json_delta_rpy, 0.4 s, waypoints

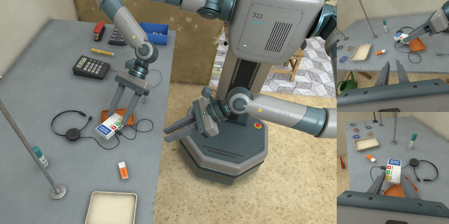R 548 -466 74, 68 -22 -70, -34 -94 -4, 55. L 584 -264 97, 27 -74 -62, -94 -35 0, 24. Camera 1069 -171 772, -65 -13 -75, -26 96 6

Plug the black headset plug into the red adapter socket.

{"right": {"position": {"x": -24.4, "y": 3.4, "z": 0.0}, "rotation": {"roll": 0.9, "pitch": 0.1, "yaw": -19.8}, "grip": 0.35}, "left": {"position": {"x": 0.1, "y": 0.0, "z": 0.0}}}
